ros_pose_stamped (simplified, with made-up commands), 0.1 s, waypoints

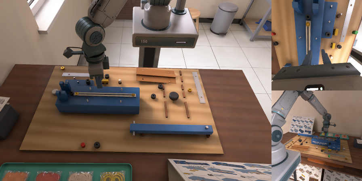R 503 -256 116, 0 -1 -100, -99 -14 0, 32. Base. Camera 978 -125 646, -63 2 -77, 0 100 3
pose: {position: {x: 0.5029, y: -0.2565, z: 0.1164}, orientation: {x: 0.755, y: -0.656, z: 0.003, w: 0.001}}
gripper: {position: 0.0319}
base: {forward: 0.0000, left: 0.0000, turn_left: 0.000}

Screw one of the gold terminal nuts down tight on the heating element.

pose: {position: {x: 0.4648, y: -0.3039, z: 0.1157}, orientation: {x: 0.804, y: -0.595, z: 0.003, w: 0.001}}
base: {forward: 0.0000, left: 0.0000, turn_left: 0.001}
